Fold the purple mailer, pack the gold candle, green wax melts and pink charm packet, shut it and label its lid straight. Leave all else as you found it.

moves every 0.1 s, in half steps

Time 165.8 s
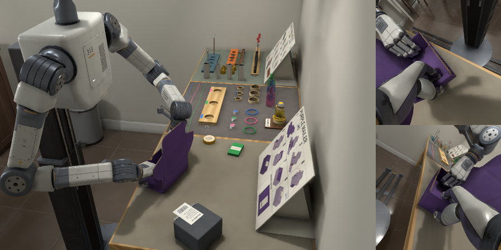C531 R451725515511598517550480584008t516540621i520563624m504564624r488565620l473564609e358674468 L474724554516595526558470576004t517463624i522443624m504444623r488446620l473440609e456662633

R502502501511500495500t502521490i500488496m500494499r500499500l500497500
Rt502520491m500494498r500499500
Ri500488496l500496499
Rm500493498r500499500l501495499
R504500505500500500500t502520491 Lt502477490i499509496m500503499r500501500
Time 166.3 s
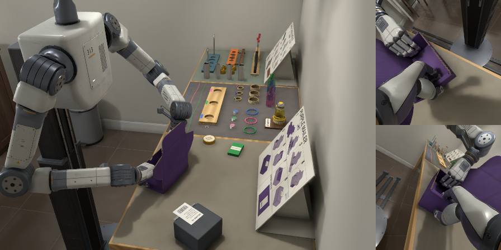C531 R451726514514596523549473583004t515542621i521560624m504561624r488563620l472564609e357673467 L474724554516595526558470576004t517463624i522444624m504444623r488446620l473440609e456662633

R504500505492496504500t502519492m500494498 Lt500493498i500503499m500501500
R504502508482492509500t502518492i499490497r500499500l500496499 L500514507502500501500t500501500i500499500m500499500r500499500l500499500
R506502509478492512500 L500490507493500507500t500503500i500496501m500496501r500496500l500496500
R504502508478492512500 L502460508482500512500t500503500m500495501
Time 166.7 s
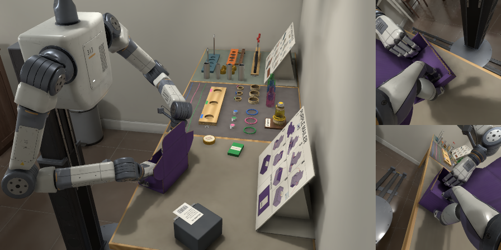C531 R451726515508599513546484587004t516542621i520561625m504560624r488562620l472561609e361675467 L474724554514596524558472576009t516466624i522442624m504443623r488445620l473438609e456662634

R503504507478490512500t501517493 L502438504477500513500i500497500m500497500r500496500
R501504506478490512500t501518492i500488496m501494497r500499500e532512514 L502434501476500515500t500502500i501500500m500500499r500497500
L502438501476500515500t500502500i500499500m500499501r500495501l500499500
L503444499478498512500
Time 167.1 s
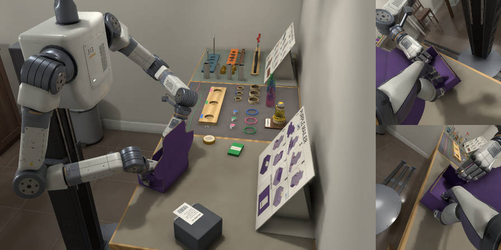C531 R452725515501600500542499591004t516542622i520561625m504560623r488562620l472560608e366677469 L474711554504600507560492579014t516468624i522440624m504440623r488440621l473435609e455657641

R499506502499500502500 L504466491488484507500t499501501i499498501m500497502r500496501
L506490480498468503500t499501500
R497504501 L507500476502460501500
R503502499499498502500 L507502476503460499500i500499500m500499500l499499500
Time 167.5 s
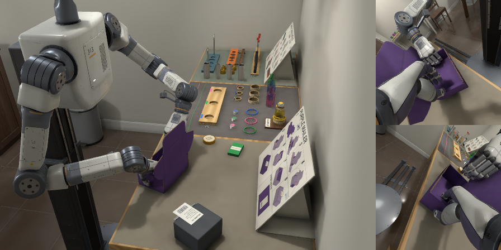C531 R452725515500600500542500591004t516541622i520561625m504560623r488561620l472560608e366677469 L475706551500600502544498590017t516470624i521437625m504438625r488437622l473435609e453658643

R523502491499492502500 L507500478503462499500
R544502484500488500500 L508500477502460501500
R557502480500486500500 L508502477502460501500
R557502480500486500500 L508502477503462499500
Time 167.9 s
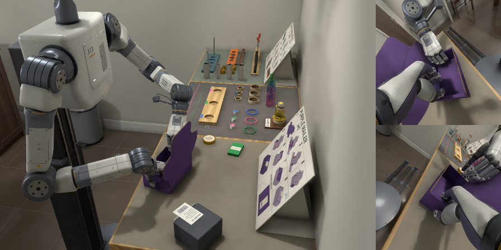C531 R457725513500600500536500593004t516541622i521561625m505560623r488561620l472560608e376679466 L476706547499600503520497598018t515470624i521437625m504437625r488437622l472434609e450661641

R554502481500486500500 L508500477503462499500
R554502481498486499500e564504494 L507498476503460499500
R555502482498486499500 L506500477503460499500
R555502482500486500500 L507500478503460499500
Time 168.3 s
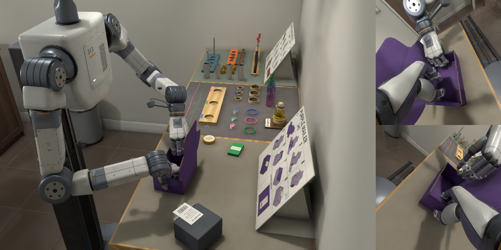C531 R470725508500600500525500597004t516541622i521561625m505560624r488561620l472560608e390679464 L478706541497600505487495599018t515470624i521437625m504437625r488437622l472434609e446665637

R555502482500486500500 L508500477503462499500
R554502481500486500500 L507500476503462499500
R554502481500486500500 L506502477502462501500
R550502483500488500500t500518493m500493498l500500501 L506500477501460498500
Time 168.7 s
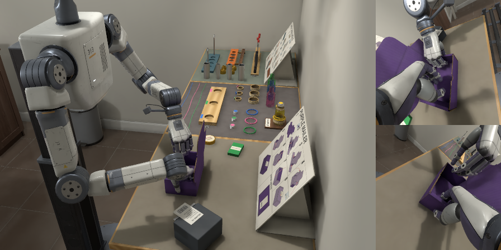C531 R480725505500600500516500599004t516541622i521561625m505560624r488561620l472560608e403678462 L479706537496600506463493593018t515470624i521437625m504437625r488437622l472434609e442671631

R531504489 L504500476501460498500
R509508497498498499500 L502500475499460497500
Rt500519491m500492497l500498500 L498502474501462496500
R498508499 L496502473499462494500
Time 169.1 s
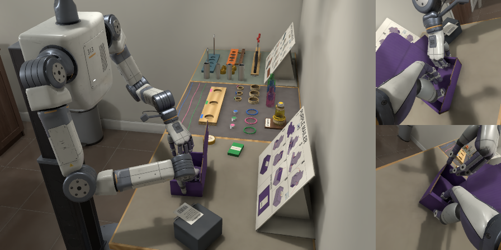C531 R486725503500600500511500599004t516542622i521561625m504560624r488561620l472560609e408677462 L480706532495600504438494578018t515470624i521437625m504437625r488437622l472434609e435676622

L494502469496462492500
L491502470495464489500
L485502468493466486500
L481504468491466484500
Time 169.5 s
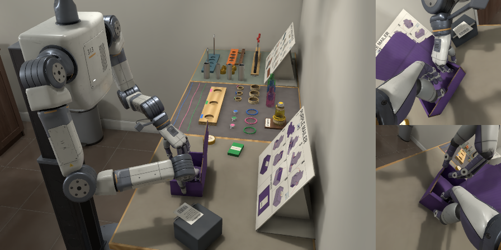C531 R486725503501600500511500599004t515542622i521561625m504560624r488561620l472559609e408677462 L477706525502600500417502555018t515470624i521437625m504437625r488437622l472434609e424681612

L476506467491466482500
L476506467490468479500
L479506467489472476500
L483510467489478473500
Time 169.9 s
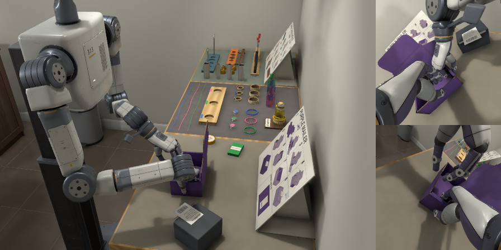C531 R486725503501600500511500599004t515542622i521561625m504560624r488561620l472559609e408677462 L473707518517598494408518534018t515470624i521437625m504437625r488437622l472434609e410682605

L489514469488488468500
L497516472488496463500
L499516473489498462500
L499516476490500465500
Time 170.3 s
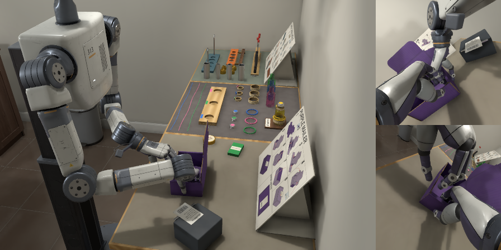C531 R486725503501600500511500599004t515542622i521561625m504560624r488561620l472559609e408677462 L472710511542590487414544526018t515470624i521437625m504437625r488437622l472434609e404682603

L500510486493500478500
L501504496497500493500
hold
L503500499
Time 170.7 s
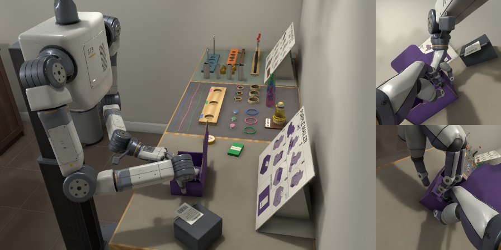C531 R486725503501600500511500599004t515542622i521561625m504560624r488561620l472559609e408677462 L472711509550585484419553524018t515470624i521437625m504437625r488437622l472434609e404682603

Rt499517493i500489497l501498500 L503502499
Rt499515494i500490498 L503510499500492500500
Rt499514495i500491498 L501516498500486500500
Rt499513494m500493497 L501516498
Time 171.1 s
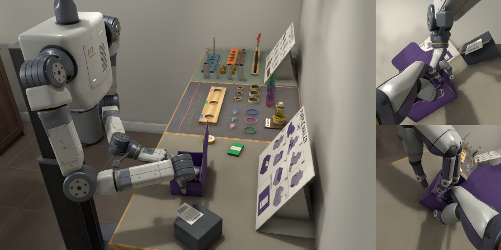C531 R486725503501600500511500599004t515541623i521560625m504560624r488561620l472559610e408677462 L472713509551585487417553519018t515470624i521437625m504437625r488437622l472434609e403682601

Rt499514494i500493497 L501514498500496500500
Rt499513494 L502514501e507502500
Rt499513495i500493498 L502516501
Rm501494497 L503520502
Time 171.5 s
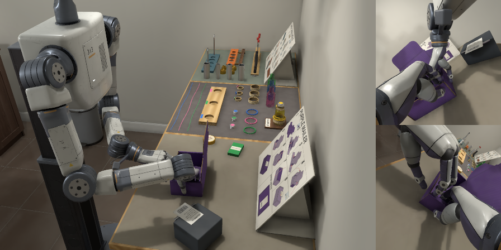C531 R486725503501600500511500599004t515541622i521560625m504560624r488561620l472559610e408677462 L471714509552584487418554518019t515470624i521435625m504437625r488437622l472434609e403682600

L504526501
L504530501i500502500
L504532501i500503500
Li500507499
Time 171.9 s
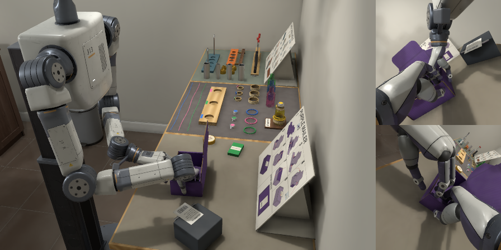C531 R486725503501600500511500599004t515541622i522561625m504560624r488561620l472559610e408677462 L471715509553583486418555518022t515470624i521429627m504437625r488437622l472434609e404682600

hold
Li499513498
L505526503i499514497
Li499516497
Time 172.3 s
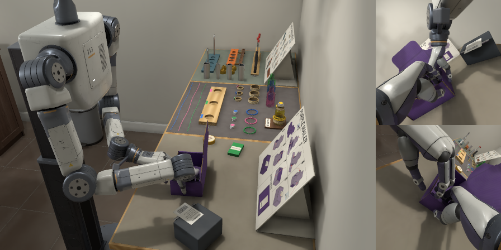C531 R486725503501600500511500599004t515541622i522561625m504560624r488561620l472559610e408677462 L471715509554583486419555518022t515470624i521428627m504437625r488437622l472434609e404682600

Rt499512496i499493498l500499499 Li499518496
Li499519496
Li499520495
Li499521495
Li499522494
Li499523494
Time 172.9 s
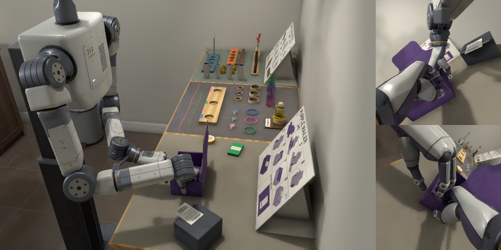C531 R486725503501600500511500599004t515541623i521561625m504560624r488561620l472559609e408677462 L472715509554583486419556518021t515470624i521431627m504437625r488437622l472434609e404682600

Li499524493
L501524506i499525492
R501504498 L498502511506500509500i499525492
R503502499500500500500 L494478516508502510500i500526491
L498470525508508517500i500521492
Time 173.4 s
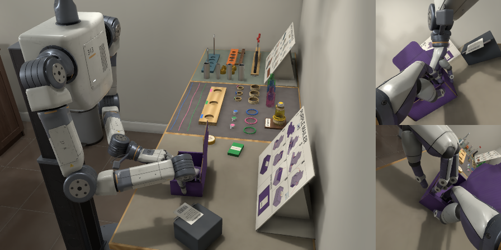C531 R486725503500600500511500599004t515541623i521561625m505560624r488561620l472559609e408677461 L471713510551585487417553519012t515470624i520450622m504437625r488437622l472434609e403682601

L504470534511516524500i501500500
R499502502 L508480539512520529500i500485506e523496542
L509488537512522529500i501482506e536498540
L512492537512522529500i500487504e545498537
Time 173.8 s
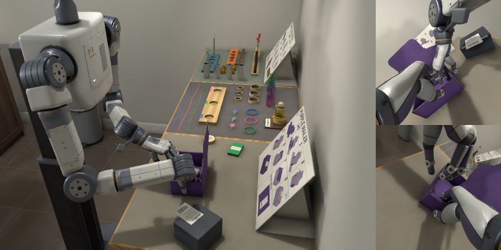C531 R486725503500600500511500599005t515541623i521561625m504560624r488561620l472559609e408677462 L472709517535593489413537532013t515470624i521446623m504437625r488437622l472434609e406682610

Rt500513495i500492498m500492497 L511494534512522529500e550496533
L511494531511524527500e557494533
L511494531511526524500i500499500
L511496524508530517500
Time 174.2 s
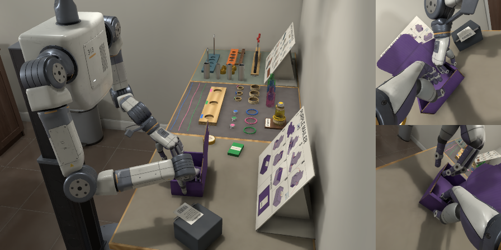C531 R486725503501600500511500599004t515541623i521560626m504560624r488561620l472559609e408677462 L474707525513599493415514551018t515470624i521437625m504437625r488437622l472434609e418681617

L515498517507536512500
L516502513506538506500
L515502510503538502500
L513502509503536502500
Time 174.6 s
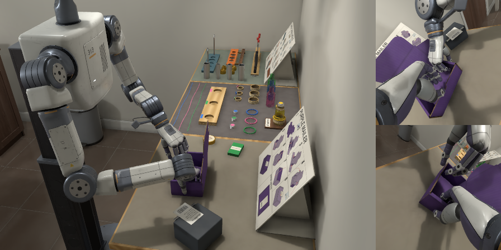C531 R486725503501600500511500599004t515541623i521560626m504560624r488561620l472559609e408677462 L476707528506600495432508573018t515470624i521437625m504437625r488437622l472434609e431676625

L513502509502536504500
L515502510502538504500
L516502508503538502500
L516502508503538502500
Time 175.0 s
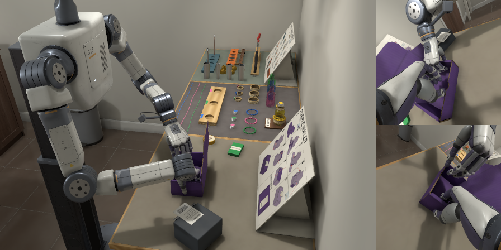C531 R486725503501600500511500599004t515541623i521560626m504560624r488561620l472559609e408677462 L479707530503600497454505589018t515470624i521437625m504437625r488437622l472434609e443670631

Rl501500500 L513502509503538502500
L515500510503536502500
L515500510503538502500
L516502508502538504500
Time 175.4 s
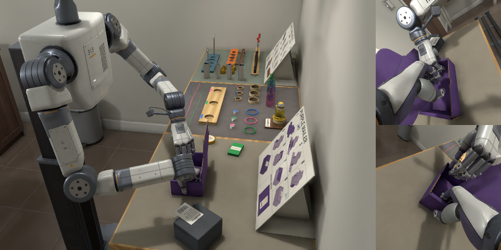C531 R486725503501600500511500599004t515541623i521560626m504560624r488561620l473559609e408677462 L482707532502600499477502597018t515470624i521437625m504437625r488437622l472434609e454663634

L514506507502538504500
L514514507502536501500
L516526508502534501500
L516548506502520501500
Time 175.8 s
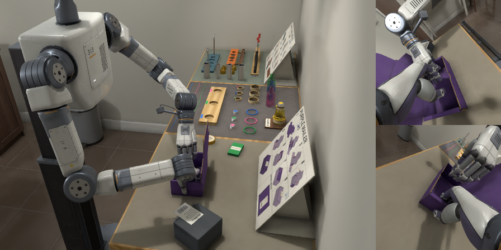C531 R486725503501600500511500599004t515541623i521560626m504560624r488561620l473559609e408677462 L486711534500600500507500600018t515470624i521437625m504437625r488437622l472434609e461659633

Rm500492496l499501500 L514566500
L516568498
Rl500499500 L521558497500500500500
L518544498
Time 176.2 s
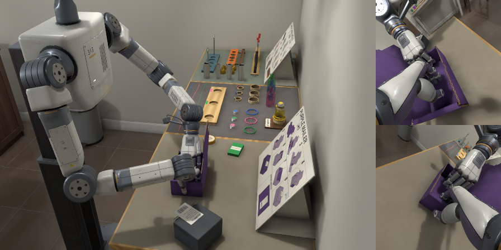C531 R486725503501600500511500599004t515541623i521560626m504560624r488561620l472560609e408677462 L489723534500600501510499600018t515470624i521437625m504437625r488437622l472434609e461661629

L511532498
L504526501
L500522500
L499516502
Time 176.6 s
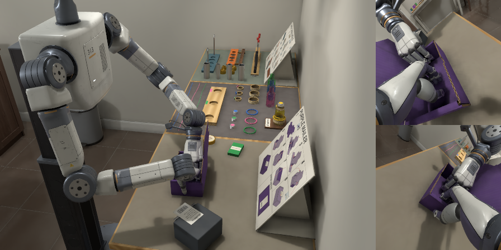C531 R486725503501600500511500599004t515541623i521560626m504560624r488561620l472559609e408677462 L491729533500600500510500599018t515470624i521437625m504437625r488437622l472434609e460662627

Lt500497500i499500500
Lt500493499i500502500m500501500
L501516503t500491498i500503499
Rt500510496i500494498m501494497
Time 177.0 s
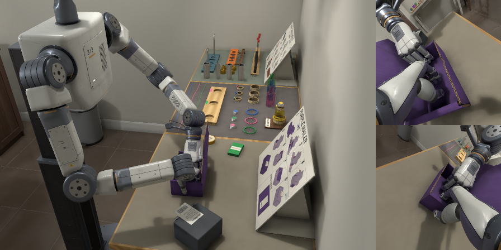C531 R486725503501600500511500599004t515541623i521560626m504560624r488561620l472559609e408677462 L491729533500600501510499599015t515469624i521439625m504438625r488437622l472434609e460663627

Rt500504499i500498499m500498499 Lt500493498
Rt500499500i500501500m500501500r500501500l500501500 Lt500496499i500501500
Rt500497500i500503500m500503500r500504500l500503500 Lt500498500
Rt500495500i500505500m500505500r500506500l500506500
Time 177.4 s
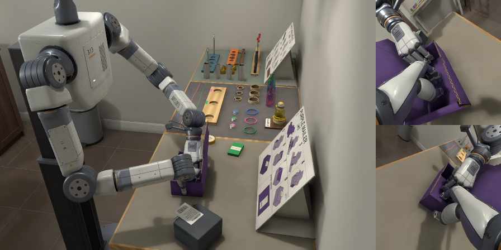C531 R486725503501600500511500599009t515538623i521563626m504562624r488564620l472561609e408677462 L491729533500600500510500599010t515465623i521440624m504439624r488437622l472434609e460663627

Rt500479500i500515499m500515500r500517501l498517500 Lt500499500
Rt500469501i500522500m500521501r500524502l500526500
Ri500521500m500516501r500519501l500523500 Lt500501501i500499501
Ri500512500m500513500 Lt500502501i500498501
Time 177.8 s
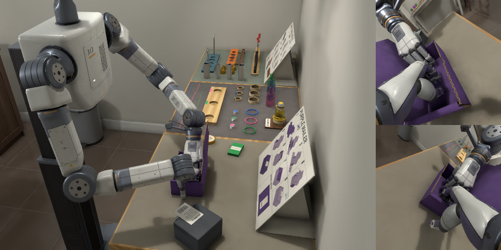C531 R486725503501600500511500599059t515509624i521585626m504582625r488587622l472588610e408677462 L491729533500600500510500599010t515465623i521441624m504439624r488437622l472434609e460663627

Rl501504499
Lm500499501
Lt500503501i500497501
R500500500 Lm500498501
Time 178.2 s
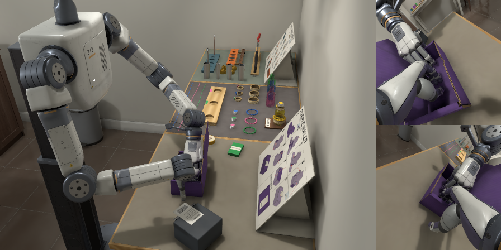C531 R486725503501600500511500599066t515506624i521587625m504588625r488588622l473587610e408677462 L491729533500600500510500599010t515465623i521441624m504439625r488437622l472434609e460663627

R492492504500492500500
R482478509499486502500 Lt500504501
R477446509
R476418496e488496485
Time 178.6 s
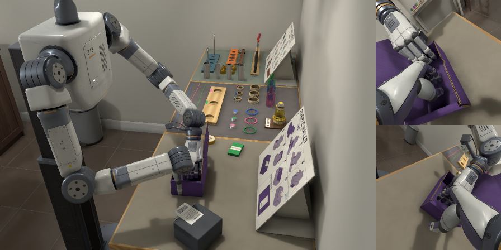C531 R482717505501600499505501600066t515506624i521587625m504588625r488588622l473587610e407677460 L491729533500600500510500599010t516465623i521441624m504439625r488437622l472434609e460663627

R474420466502500501500e483492472
R476436436e478486457
R478458411e475482447
R482474404
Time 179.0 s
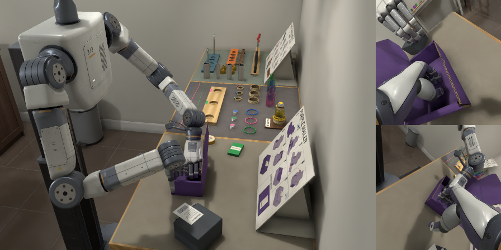C531 R477705493501600500505500600066t515506624i521587625m504588625r488588622l473587610e402674452 L491729533500600500510500599010t516465623i521441624m504439625r488437622l472434609e460663627

R495480417507510507500
R509482436517520511500
R518486462522526514500
R524490478522528514500
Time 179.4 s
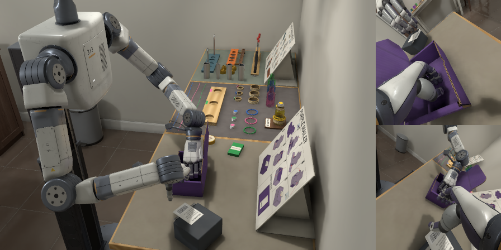C531 R477701479494599513520489597066t515506624i521587625m504588625r488588622l473587610e400672446 L491729533500600500510500599010t515465623i521441624m504439625r488437622l472434609e460663627

R527492489522528514500
R529492493522528514500
R528494494522528514500
R527494496523530516500
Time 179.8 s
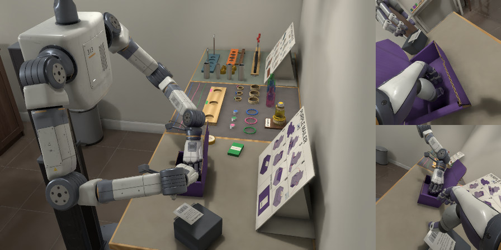C531 R482699478488594531541476588066t515506624i521587625m504588625r488588622l473587610e402672449 L491729533500600500510500599010t516465623i521441624m504439625r488437622l472434609e460663627

R526494498523530516500
R527494496522528514500
R526496498522528514500
R526496498522528514500
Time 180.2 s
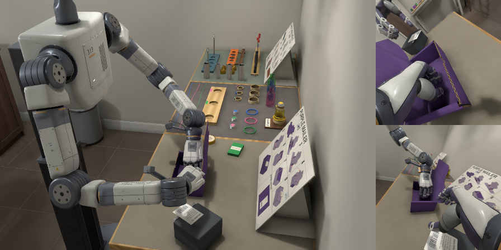C531 R487697478487586549562468572066t515506624i521587625m504588625r488588622l473587610e403674452 L491729533500600500510500599010t516465623i521441624m504439625r488437622l472434609e460663627

R526496498522528514500
R526494498522528514500
R524496497522528514500e499512526
R524496497523528513500
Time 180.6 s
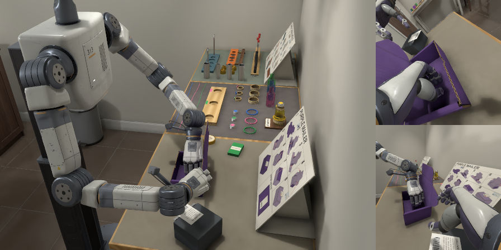C531 R492695478490577563576465555066t515506624i521587625m504588625r488588622l473587610e404676456 L491729533500600500510500599010t515465623i521441624m504439625r488437622l472434609e460663627

R526496498523530513500
R526494498522530514500
R524494497522528514500
R524496499522528514500
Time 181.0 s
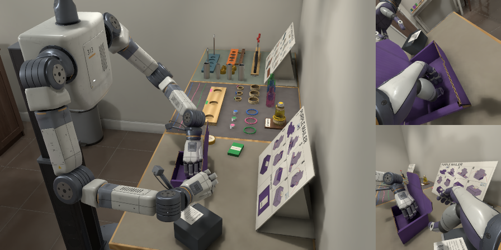C531 R497693478499563578590467528066t515506624i521587625m504588625r488588622l473587610e403678462 L491729533500600500510500599010t515465623i521441624m504439625r488437622l472434609e460663627

R531498501523528516500
R538500504522528514500e502504516
R558508507515520510500e521496502
R573516517510512507500e543492500
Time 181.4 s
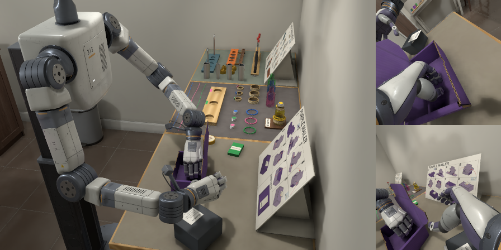C531 R507693480508552585596473508066t515506624i521587625m504588625r488588622l473587610e405678465 L491729533500600500510500599010t515465623i521441624m504439625r488437622l472434609e460663627

R564516533505506503500e539492499
R543516548e518496502
R511512548498502499500e493500500
R490510541e475504498
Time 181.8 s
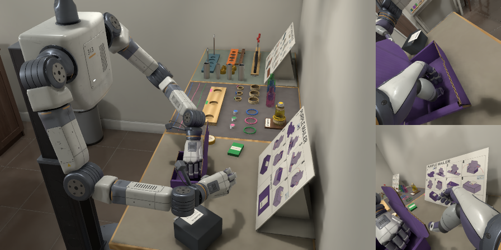C531 R514696489509551586596473506066t515506624i521587625m504588625r488588622l473587610e409677465 L491729533500600500510500599010t516465623i521441624m504439625r488437622l472434609e460663627

R473506526e463506497
R468504512e462508499
R478502504
R492502502
